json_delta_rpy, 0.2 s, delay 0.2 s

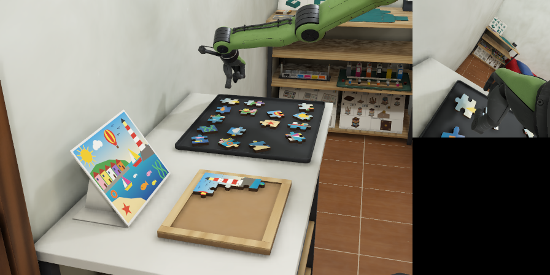R 364 -690 71, -4 0 -100, -67 -74 3, 30, tips 16 15 107, 16 78 108, 6 43 74, -10 40 66. Base. Camera 1019 882 623, -30 -86 -40, -94 34 -3

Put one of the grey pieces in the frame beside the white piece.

{"arm": {"position": {"x": -0.1, "y": 0.0, "z": -10.5}}}
